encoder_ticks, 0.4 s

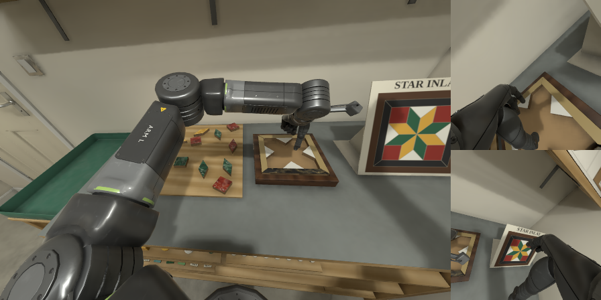R joints 133 18 -83 57 -95 95 -141, 600 -118 1228, 0 0 -100, 100 0 0, 96, tips 15 -12 123, 21 106 124, 4 106 125, -13 107 122, -28 104 102. L joints 114 25 -104 86 68 -81 87, 622 123 933, 0 1 -100, -92 -39 0, 44, tips 15 -5 122, 15 -85 120, 6 -44 74, -9 -40 66, -21 -39 59. Torso joints 198. Base. Head 36 35. Camera 137 51 1290, 57 48 -66, 58 -81 -8
3566,2251,1108,2693,967,3128,438,96,15,-12,123,21,106,124,4,106,125,-13,107,122,-28,104,102,3350,2330,868,3029,2821,1125,3035,44,15,-5,122,15,-85,120,6,-44,74,-9,-40,66,-21,-39,59,198,0,0,2048,2457,2446

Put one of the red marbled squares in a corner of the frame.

3566,2250,1107,2692,967,3128,438,96,15,-12,123,21,106,124,4,106,125,-13,107,122,-28,104,102,3403,2566,859,3198,2841,1206,2856,35,15,-13,115,15,-80,115,6,-44,74,-10,-40,65,-21,-39,60,198,0,0,2048,2457,2446
